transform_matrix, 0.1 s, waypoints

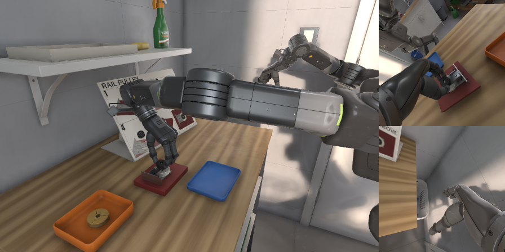R 566 -85 184, 0 0 -100, 100 0 0, 96, tips 15 -12 123, 21 106 124, 4 106 125, -13 107 122, -28 104 102. L 436 518 62, 0 -1 -100, 91 41 -1, 24, tips 20 -27 124, 23 -69 126, 5 -64 124, -10 -42 56, -22 -42 51. Base. Camera -94 742 419, 79 -48 -39, -52 -86 0
right matrix: 0.000 1.000 -0.002 0.566 1.000 0.000 -0.001 -0.085 -0.001 -0.002 -1.000 0.184; gripper: 0.096; thumb: 0.015 -0.012 0.123; index: 0.021 0.106 0.124; middle: 0.004 0.106 0.125; ring: -0.013 0.107 0.122; little: -0.028 0.104 0.102
left matrix: -0.414 0.910 -0.005 0.436 0.910 0.414 -0.009 0.518 -0.006 -0.008 -1.000 0.062; gripper: 0.024; thumb: 0.020 -0.027 0.124; index: 0.023 -0.069 0.126; middle: 0.005 -0.064 0.124; ring: -0.010 -0.042 0.056; little: -0.022 -0.042 0.051
base: 0.000 0.000 0.000

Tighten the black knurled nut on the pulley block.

right matrix: 0.000 1.000 -0.001 0.566 1.000 0.000 -0.001 -0.084 -0.001 -0.001 -1.000 0.184
left matrix: -0.414 0.910 -0.006 0.435 0.910 0.414 -0.004 0.522 -0.001 -0.007 -1.000 0.061; gripper: 0.027; thumb: 0.020 -0.025 0.124; index: 0.023 -0.070 0.126; middle: 0.005 -0.066 0.124; ring: -0.009 -0.041 0.056; little: -0.021 -0.041 0.051
